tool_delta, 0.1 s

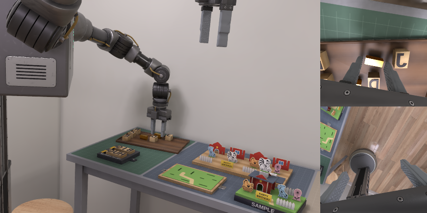R 119 29 821, 0 100 0, 19 0 -98, 110. L 27 516 1658, 1 100 0, 82 -1 -57, 45. Base. Camera 548, 2 23 97, 100 -7 0

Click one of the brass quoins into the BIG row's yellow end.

R500500500 L500500500500500500479 B500500500
